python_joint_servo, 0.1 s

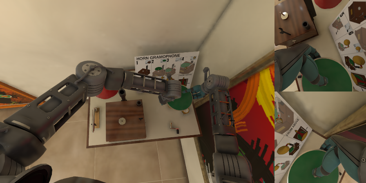R joints 38 12 -29 57 32 -85 80, 599 -149 187, -25 63 -73, 36 -64 -68, 60, tips 15 9 125, 21 83 125, 4 85 125, -13 84 121. L joints 65 7 -100 70 -115 66 24, 534 -55 187, 49 -46 -74, 48 -57 67, 60, tips 15 -9 124, 22 -84 125, 4 -85 125, -12 -85 122. Torso joints 722. Base. Head 24 69. Camera 211 23 940, 33 15 -93, 41 -91 0
right.servo_j([0.657, 0.206, -0.503, 1.003, 0.562, -1.487, 1.399])
right.gripper.move(0.060)
right.move_thumb(0.015, 0.009, 0.125)
right.move_index(0.021, 0.083, 0.125)
right.move_middle(0.004, 0.085, 0.125)
right.move_ring(-0.013, 0.084, 0.121)
left.servo_j([1.134, 0.122, -1.753, 1.218, -2.015, 1.156, 0.414])
left.gripper.move(0.060)
left.move_thumb(0.015, -0.009, 0.124)
left.move_index(0.022, -0.084, 0.125)
left.move_middle(0.004, -0.085, 0.125)
left.move_ring(-0.012, -0.085, 0.122)
torso.move(0.722)
base.move(0.000, 0.000, 0.000)
head.move(0.421, 1.198)

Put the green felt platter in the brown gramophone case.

right.servo_j([0.642, 0.209, -0.502, 1.038, 0.557, -1.501, 1.423])
right.gripper.move(0.059)
right.move_index(0.021, 0.082, 0.125)
right.move_ring(-0.013, 0.083, 0.121)
left.servo_j([1.139, 0.141, -1.755, 1.250, -2.017, 1.162, 0.421])
left.move_index(0.022, -0.082, 0.125)
left.move_ring(-0.012, -0.084, 0.122)
